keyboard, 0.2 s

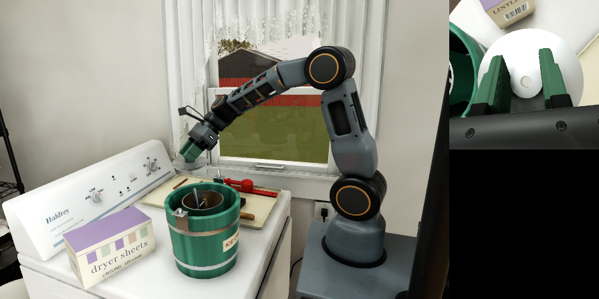R -127 275 811, -66 69 -31, -43 0 91, 31. Base. Camera 525, -1 31 95, 100 4 0

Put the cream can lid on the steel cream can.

> a1 r15 s38 q4 x30
